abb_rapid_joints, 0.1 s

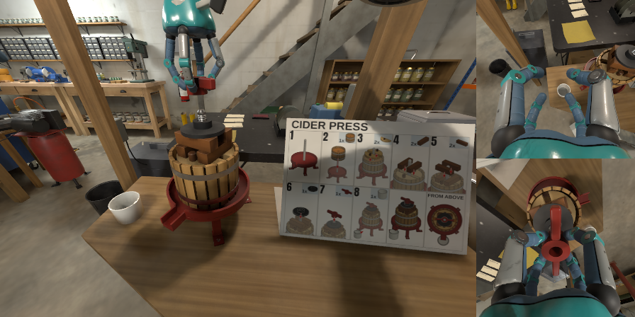R joints 88 24 -58 70 84 -103 -7, 513 -49 1069, 1 0 -100, 34 94 0, 32, tips 0 -23 123, 23 0 123, 0 22 122, -22 0 122. L joints 48 75 -38 123 62 -52 169, 520 252 1096, 70 -39 -60, 2 -83 56, 49, tips 0 31 123, 32 0 123, 0 -31 123, -32 0 123. Torso joints 480. Base. Head -17 30. Camera 163 -27 1099, 83 -25 -50, -29 -96 0
T_ROB_R: MoveAbsJ [88.1,23.8,-58.2,70.5,84.1,-103.0,-7.1], vmax, fine, tool0;
T_ROB_R: g_MoveTo 32.1;
T_ROB_R: Set_thumb [0.0,-23.1,122.6];
T_ROB_R: Set_index [23.5,0.0,122.7];
T_ROB_R: Set_middle [0.0,22.3,122.4];
T_ROB_R: Set_ring [-22.1,0.0,122.4];
T_ROB_L: MoveAbsJ [48.2,75.3,-37.5,123.4,62.4,-52.4,169.1], vmax, fine, tool0;
T_ROB_L: g_MoveTo 48.8;
T_ROB_L: Set_thumb [0.0,31.0,122.7];
T_ROB_L: Set_index [31.9,0.0,123.4];
T_ROB_L: Set_middle [0.0,-31.2,123.2];
T_ROB_L: Set_ring [-31.8,0.0,123.0];
Set_torso [480.5];
Set_base [0.0,0.0,0.0];
Set_head [-17.1,30.0];

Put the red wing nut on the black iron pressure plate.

T_ROB_R: MoveAbsJ [86.6,24.1,-58.5,71.1,83.3,-101.7,-6.6], vmax, fine, tool0;
T_ROB_R: g_MoveTo 17.4;
T_ROB_R: Set_thumb [0.0,0.8,108.8];
T_ROB_R: Set_index [-9.5,5.0,101.7];
T_ROB_R: Set_middle [-1.0,-10.6,101.4];
T_ROB_R: Set_ring [9.9,5.0,102.4];
T_ROB_L: MoveAbsJ [48.3,75.0,-37.6,123.2,62.2,-52.5,169.0], vmax, fine, tool0;
T_ROB_L: g_MoveTo 48.5;
T_ROB_L: Set_index [32.2,0.0,123.1];
T_ROB_L: Set_middle [0.0,-31.7,123.4];
T_ROB_L: Set_ring [-32.0,0.0,123.0];
Set_base [1.2,0.2,-0.2];
Set_head [-17.0,30.0];
